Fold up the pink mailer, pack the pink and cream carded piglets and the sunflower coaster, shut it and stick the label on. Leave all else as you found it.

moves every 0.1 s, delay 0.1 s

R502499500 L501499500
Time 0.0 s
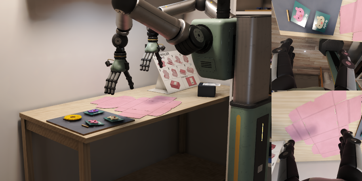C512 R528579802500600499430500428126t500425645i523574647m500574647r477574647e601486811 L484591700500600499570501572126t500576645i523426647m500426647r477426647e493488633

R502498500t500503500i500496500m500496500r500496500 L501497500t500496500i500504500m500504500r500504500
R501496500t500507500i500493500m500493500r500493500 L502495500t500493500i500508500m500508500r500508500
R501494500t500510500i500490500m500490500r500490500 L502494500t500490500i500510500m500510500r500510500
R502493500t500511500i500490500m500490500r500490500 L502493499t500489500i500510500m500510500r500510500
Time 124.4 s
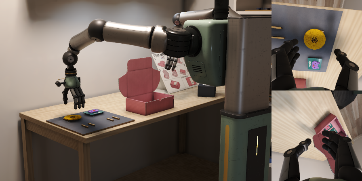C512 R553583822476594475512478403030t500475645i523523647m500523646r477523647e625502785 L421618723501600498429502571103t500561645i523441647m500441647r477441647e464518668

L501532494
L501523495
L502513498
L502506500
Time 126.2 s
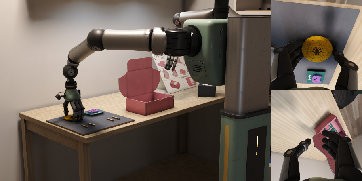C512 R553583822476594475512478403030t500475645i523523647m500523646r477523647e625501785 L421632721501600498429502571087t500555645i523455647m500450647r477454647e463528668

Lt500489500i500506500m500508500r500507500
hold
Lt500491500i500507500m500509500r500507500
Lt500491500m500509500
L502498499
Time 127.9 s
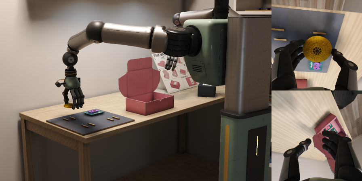C512 R553583822476594475512477403030t500475645i523523647m500523646r477523647e625501785 L421616721501600499429501571080t500551645i523458647m500453647r477457647e462519664

hold
hold
L501499500
hold
hold
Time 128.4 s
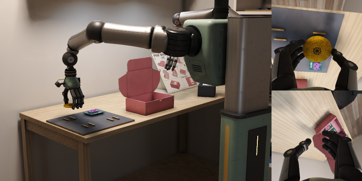C512 R553583822476594475512478403030t500475645i523523647m500523646r477523647e625501785 L421616721501600499429501571080t500551645i523458647m500453647r477457647e462519664

hold
L527494503500491501500
L552488507500481500500
L561483509501477500500e497493485
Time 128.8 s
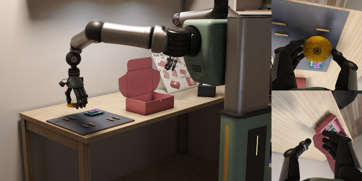C512 R553583822476594475512477403030t500475645i523523647m500523646r477523647e625501785 L428615723500600499423501564080t500551645i523458647m500453647r477457647e462519662

L561484509500477500500e501487495
L561486510500477500500e503487503
L560488512500477499500e506485512
L559490515499477499500e508487520
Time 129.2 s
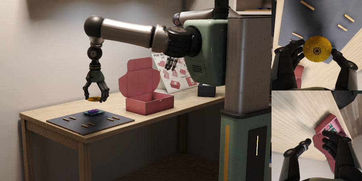C512 R553583822476594475512477403030t500475645i523523647m500523646r477523647e625502785 L457608728499600500405499530080t500551645i523458647m500453647r477457647e462512658

L559492519499477499500e511486527
L557495523500477499500e513491533
L557498526500476499500e515497537
L555500528500477499500e519500542
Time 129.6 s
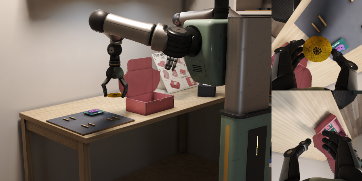C512 R553583822476594475512477403030t500475645i523523647m500523646r477523647e625502785 L482606739499600499400499496080t500551645i523458647m500453647r477457647e467508671

L554500531500477500500e524496544
L552500534500477500500e527499545
L549500536501477500500e529505544
L546501539501477500500e534505544
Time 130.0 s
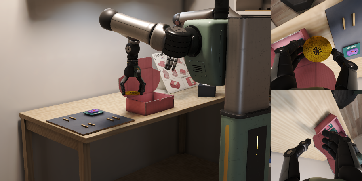C512 R553583822476594475512477403030t500475645i523523647m500523646r477523647e625502785 L501607752499600499406499467080t500551645i523458647m500453647r477457647e475507685

L545501542501477500500e542500545
L544504541501477500500e543506542
L540510538501479500500e541515537
L527530525501487499500
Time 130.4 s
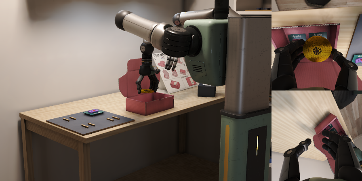C512 R553583822476594475512477403030t500475645i523523647m500523646r477523647e625502785 L523609772499600499425499434080t500551645i523458647m500453647r477457647e496510708

L512546511501494500500
L502542502501498500500
L499527499
L499516498
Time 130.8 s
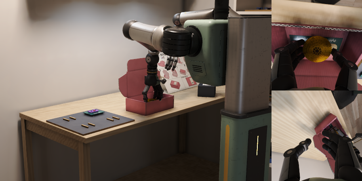C512 R553583822476594475512477403030t500475645i523523647m500523646r477523647e625502785 L526625775499600499429499429080t500551645i523458647m500453647r477457647e500520713

L500512498
L500508499
L500505499
hold
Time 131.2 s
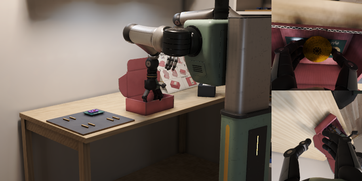C512 R553583822476594475512477403030t500475645i523523647m500523646r477523647e625502785 L526630775499600500429499430080t500551645i523458647m500453647r477457647e500524713

L500500498
hold
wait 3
L498499498
hold
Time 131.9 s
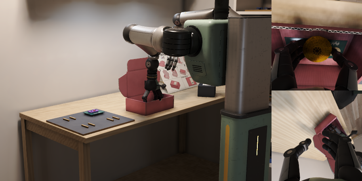C512 R553583822476594475512477403030t500475645i523523647m500523646r477523647e625502785 L526630775499600500429499430080t500551645i523458647m500453647r477457647e500525713

hold
hold
Lt500496500i500502500m500503500r500502500
Lt500501500i500501500m500500501r500500501
Li500499500m500499500r500499500
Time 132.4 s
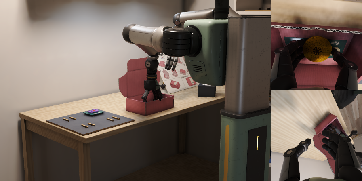C512 R553583822476594475512477403030t500475645i523523647m500523646r477523647e625502785 L526630775499600500429499430080t500551645i523458647m500453647r477457647e500525713

Lt500501500m500499500r500499500
Li500498500m500499500r500499500
Lt500501500m500499500r500498500
Lt500505500i500495500m500495500r500495500
Lt500508500i500489500m500491500r500490500
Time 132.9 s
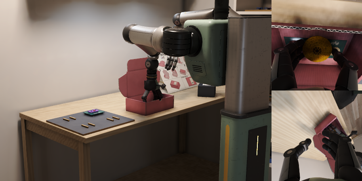C512 R553583822476594475512477403030t500475645i523523647m500523646r477523647e625502785 L526630775499600500429499430085t500553645i523456647m500451647r477455647e500525713

Lm500493500
Lt500502500m500497500
Lt500498500m500501500
hold
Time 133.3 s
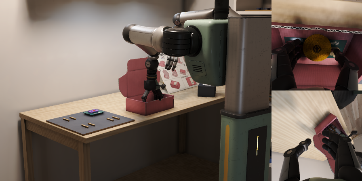C512 R553583822476594475512477403030t500475645i523523647m500523646r477523647e625502785 L526630775499600500429499430098t500559645i523446647m500444647r477446647e500525713

Li500499500
hold
hold
hold
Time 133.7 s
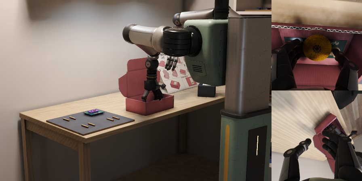C512 R553583822476594475512477403030t500475645i523523647m500523646r477523647e625502785 L526630775499600500429499430094t500556645i523445647m500445647r477446647e500525713

hold
hold
Rt500502499i500498500m500498500r500498500 L499495499t500498500i500501500
Rt500504499i500499500m500499500r500499500 L499490499t500495500i500505500m500504500r500504500
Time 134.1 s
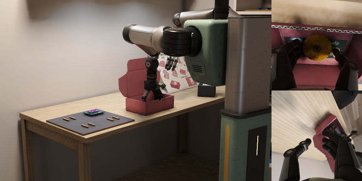C512 R553583822476594475512477403030t500475645i523523647m500523646r477523647e625502785 L526630775499600500429499430094t500557645i523445647m500445647r477446647e500525713

Rt500508497i500497499m500497499r500497499 L500481498t500491500i500508500m500508500r500507500
Rt500501500i500499500m500500501r500499500 L501472498t500489500i500511500m500511500r500510500
Rt500503499i500497500m500498500r500498500 L500464498t500491500i500511500m500511500r500510500
Rt500498501i500500501m500500501r500500501 L498458497500501500500t500494500i500512500m500511500r500510500
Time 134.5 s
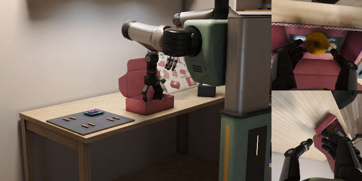C512 R553583822476594475512477403024t500479644i523521646m500521647r477521646e625502785 L526621775499600500429500430077t500548645i523454647m500453647r477453647e499520712

Rt500498501 L490455491501509499500t500495500i500512500m500511500r500511500e490469487
L480454484502519499500t500494500i500512500m500511500r500511500e482460476
L472459478503526499500t500493500i500512500m500512500r500512500e475463468
R499498497501499500500 L469464475504529498500t500491500i500512500m500512500r500512500e472472464
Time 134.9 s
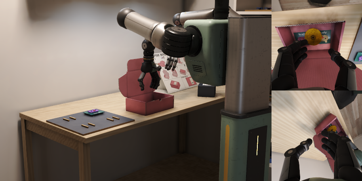C512 R553583822476594475512477403026t500478645i523521647m500521647r477521647e625502785 L520602771500600503417502445058t500542645i523468647m500466647r477466647e494506705

R495495496503493501500 L468466475504530497500t500490500i500506500m500511500r500512500e473476461
R490492495505486501500 L468468476504531498500t500488500i500505500m500506500r500506500e475483462
R488490495506483502500 L469471481505531499500t500488500i500503500m500504500r500504500e479489466
R487490495506482502500 L469475486505531499500t500498499m500502499r500503499e485490471
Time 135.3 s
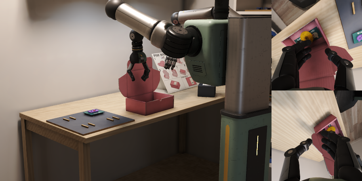C512 R550581821478595477525482405026t500478645i523521647m500521647r477521647e623500783 L506588761506599508401507487037t500531645i523477647m500477647r477477647e482495688

R487491495506482502500 L470480492505531499500t500495499i500505499m500505499r500505499e491491478
R487493495506483502500 L472486499506530500500t500497500i500501500m500501500r500501500
R486495496506483502500 L473491505507530501500t500495500
R484498496506483503500 L474494509508530501500t500499500m500499500r500499500
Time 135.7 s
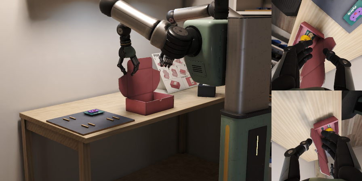C512 R544578819481596480553493415026t500478645i523521647m500521647r477521647e615495779 L492580760512598513408506538028t500526645i523480647m500480647r477480647e476491676

R482500496505482503500 L474495511508530501500t500495499i500502499m500502499r500502499
R483502496504483502500 L476496510508529501500t500498500i500499500m500499500r500499500
R489502497503490501500 L486497506505518501500i500499500m500499500r500499500
L495498501
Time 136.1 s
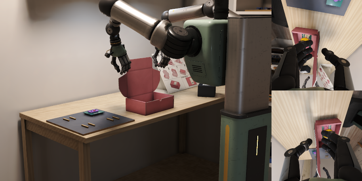C512 R537578818483597481570499429026t500478645i523521647m500521647r477521647e609495777 L482579764518597517428501569025t500523645i523480646m500480646r477480647e476491675

hold
R503498499500500501500 L502499499500500500500
hold
L501500499
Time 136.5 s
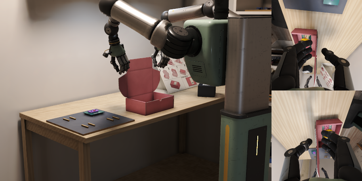C512 R537578818482597482571500429026t500478645i523521647m500521647r477521647e608495776 L482579764518597517429500571026t500523645i523479647m500479646r477479647e476491675

R500502499 L501502499
R500512501e490517503 L501511501
R501523502499500499500e486525504 L500522502500501499500
R501529502 L500528503
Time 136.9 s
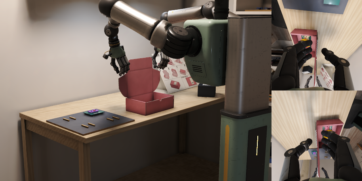C512 R536583819482597481571499429026t500478645i523521647m500521647r477521647e606500778 L482584764519597517430501571026t500523645i523479647m500479646r477479647e475494677

R500527501 L500527501e496520509
R501515499 L502515499e497515506
L502504498e499507504
L502498498e501502504
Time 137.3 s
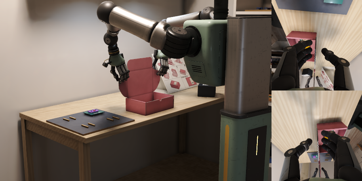C512 R536591819483597481571498429026t500478645i523521647m500521647r477521647e606505779 L482592765519597517430502572026t500523645i523479647m500479646r477479647e474499678

Le502502505
hold
hold
R502500499 L501499500
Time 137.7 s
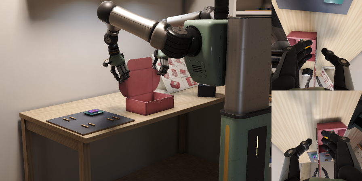C512 R536591819483597481571499429026t500478645i523521647m500521647r477521647e606505779 L482591765519597517430501571026t500523645i523479647m500479646r477479647e474499678

L502499500
R502499499
hold
hold
Rt500502500i500497500m500497500r500497500 Lt500499500i500502500m500501500r500502500
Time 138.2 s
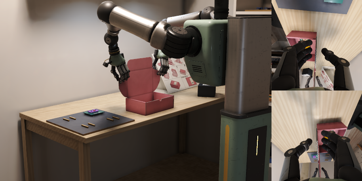C512 R536591819483597481571499429026t500478645i523521647m500521647r477521647e606505779 L482591765519597517430501571026t500523645i523479647m500479646r477479647e474499678

Rt500505500i500494500m500494500r500494500 Lt500495500i500505500m500505500r500505500
Rm500494500 Lr500505500
Rt500505500i500494500m500494500r500494500 Lt500495500i500505500m500505500r500505500
Rt500505500i500494500m500494500r500494500 Lt500495500i500505500m500505500r500505500
Rt500505500i500494499m500494499r500494499 Lt500495500i500505500m500505500r500505500
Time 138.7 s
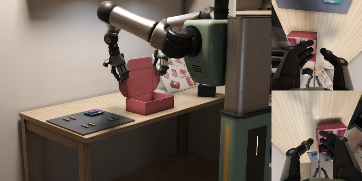C512 R536591819483597481571499429014t500483645i523515647m500515647r477515647e606505779 L482591765519597517430501571016t500518645i523484647m500484646r477484647e474499678

Rt500505500i500494499m500494499r500494499 Lt500495500i500505500m500505500r500505500
Rt500505500i500494500m500494500r500494500 Lt500495500i500505500m500505500r500505500
Rt500505500i500495500m500495500r500495500 Lt500495500i500505500m500505500r500505500
Rt500505500i500495500m500495500r500495500 Lt500495500i500505500m500505500r500505500
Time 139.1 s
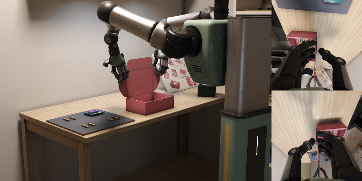C512 R536591819483597481571499429004t500487645i523509647m500509647r477509647e606505779 L482591765519597517430501571007t500513645i523489647m500489647r477489647e474499678

Rt500501500i500499500m500499500r500499500 Lt500495500i500505500m500505500r500505500
Rt500505497i500498498m500497498r500497498 Lt500499500i500501500m500501500r500501500
Rt500510495i500496498m500494497r500495497 Lt500495497i500502498m500502498r500503498
Rt500513493i500495497m500493496r500493496 Lt500490495i500505497m500504497r500505497
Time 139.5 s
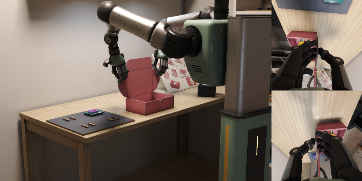C512 R536591819483597481571499429000t500489645i523505646m500507647r477507647e606505779 L482591765519597517430501571000t500511646i523493647m500493647r477493647e474499678

Rt500511494m500493497r500494497 Lt500488494i500506497m500506497r500506497
Rt500511495m500492497r500494498
Li500506498
Lr500506498
hold
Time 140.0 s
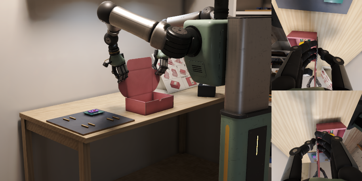C512 R536591819483597481571499430000t500491644i523504645m500507647r477506646e606505779 L482591765519597517430501571000t500509644i523493646m500493646r477494646e474499678

hold
R502499498500502500500 L501499499500498500500
R505500495500512500500 L505499496500489500500
R507500491500522500500 L509499493500478501500
R508500488501526500500 L512499492500473501500
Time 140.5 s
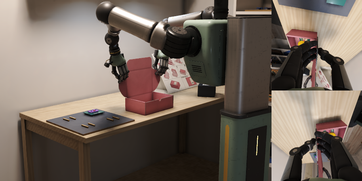C512 R537591818480597484558498419000t500491644i523503645m500506647r477506647e613504782 L483591764516597520419501559000t500509644i523494646m500493646r477493647e472500675

R508500488501528500500 L512499493500472500500
R505499488500529500500i500499500r500493497 L512500495500471500500
R503499488500528500500 L513500497500471500500i500504498r500508496
R502500487500527500500 L513500498500472500500e503500507
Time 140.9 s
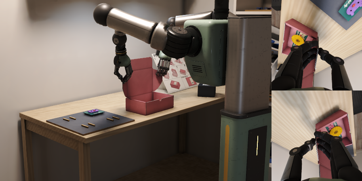C512 R539591814476597493525499403000t500490644i523502645m500506647r477507647e623506785 L487591762506597524403500525000t500509644i523495646m500493646r477492647e470501673

R501500487500528501500 L513500499500472500500e506498511
R500500487500528501500 L513500500499472500500
R499500488500528500500 L513500501500472500500
R497500489500528500500 L512500503500472500500
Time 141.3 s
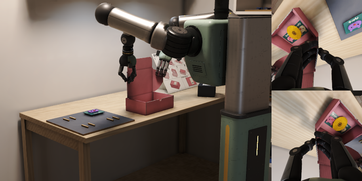C512 R540591809475597504484500401000t500490644i523502645m500506647r477507647e629508787 L492591762496597525401500484000t500509644i523495646m500493646r477493646e471501675

R496500488500528500500 L512500503500472500500
R495500488500529500500e486500497 L512500505500471500500e516497524
R494500490500528500500e482498496 L511500506500472500500e522489525
R493500491500528500500e479493493 L510499507500472500500e523489525
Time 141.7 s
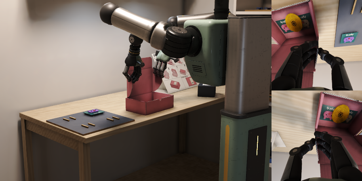C512 R538591804479597514445500416000t500490644i523502645m500506647r477507647e626508787 L497591764486597521417500445000t500509644i523494646m500493646r477493646e476501683

R492500491500529500500e476487490 L509499507500471500500e526489525
R492500492500529500500e473487488 L508499508500471500500e526492525
R492500494500526500500e474491489 L506499508500474501500e527492523
R495500497500517500500e482495492 L504499505500483501500e519494515
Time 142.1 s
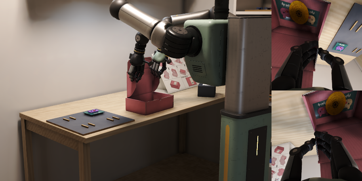C512 R534591801486597521416500446000t500490644i523502645m500506647r477507647e617504783 L500591767478597513446499416000t500509644i523495646m500493646r477493646e486495693

Le508498506
hold
Rr500491496
hold
Li500503499r500509496
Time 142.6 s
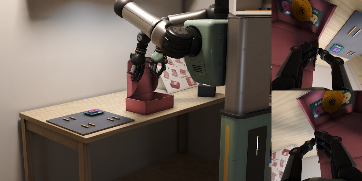C512 R533591800488597522411500454000t500490644i523502645m500506647r477507647e613502781 L501591768476596511455499411000t500509644i523495646m500493646r477492647e491494697

hold
Ri500500501
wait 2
L500499498502504498500t500494497i500501499m500502499r500505498
L499499497504509496500t500501500i500501500m500501500r500501500
L499498497505511495500i500499500m500499500r500499500
L500497499506511494500r500499500
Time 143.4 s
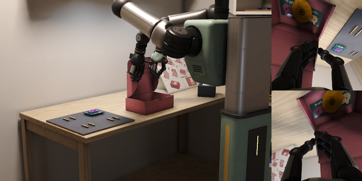C512 R533591801488597522411500454000t500490644i523502646m500506647r477507647e613502781 L501591768480597515449503414000t500510644i523494646m500493646r477492647e487494693

R501499499 L500496499509510490500t500500499i500498500m500499500r500499500
L499496497512510485500t500501500i500498500m500498500r500498500
L498495495514510483500t500504500i500494500m500494500r500495500e464518454
Ri500498499r500494498 L497494495515510483500t500509499i500490500m500491500r500491499
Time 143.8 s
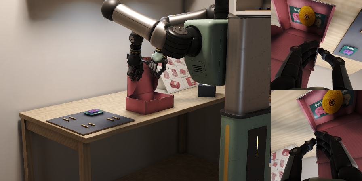C512 R534591801488597522411500454000t500490644i523503646m500506647r477505646e613502781 L500590768501595532438526426004t500513645i523493646m500491646r477490647e472499675

L498493496515510484500t500513499i500487500m500488500r500489499
L498493495516510482500t500516499i500486501m500487501r500488500
L494493493521508474500t500518499i500487501m500487501r500488501
L487495490527505466500t500519498i500487500m500488500r500488500e480556437
